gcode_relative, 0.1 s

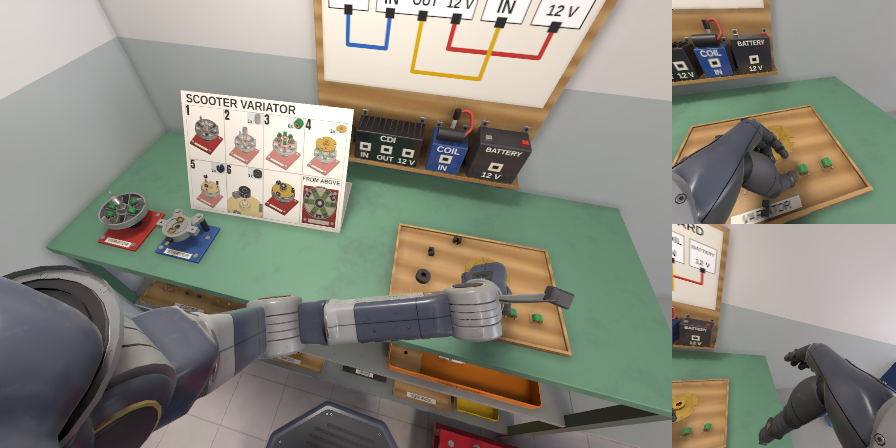R 339 -410 1130, 46 15 -87, 81 -46 36, 96, tips 15 -12 123, 21 106 124, 4 106 125, -13 107 122, -28 104 102. L 442 -220 866, 7 -56 -83, -99 -13 1, 11, tips 15 -28 124, 15 -65 126, 6 -43 74, -10 -41 66, -22 -39 59. Base. Head 18 52. Camera 104 21 1423, 59 19 -78, 31 -95 0

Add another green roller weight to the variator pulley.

T2 G91 G1 X0.2 Y-0.5 Z-0.5 A0.0 B0.0 C0.0 S11.0
